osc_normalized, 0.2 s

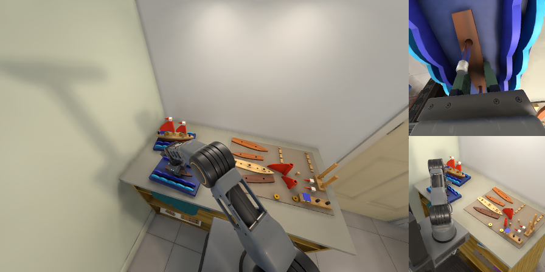R 374 444 845, 0 -1 -100, 100 -7 0, 29. Base. Camera 18 189 1555, 67 19 -71, 27 -96 0

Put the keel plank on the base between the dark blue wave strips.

[0.000, 0.001, -0.003, 0.000, 0.000, 0.000, 0.14, 0.000, 0.000, 0.000]
